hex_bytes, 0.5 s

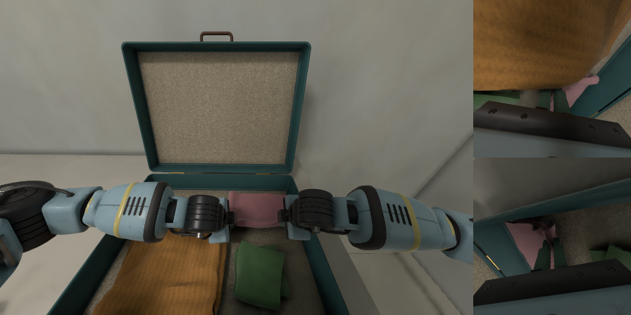R 156 468 310, -6 89 45, -5 45 -89, 8. L -22 470 305, 24 86 45, -9 -44 89, 8. Base. Head 0 34. Camera 521, 0 57 83, 100 0 0

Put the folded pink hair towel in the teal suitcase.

80582280D8178157F3C3A80C7E0812800800800C45800800800800800
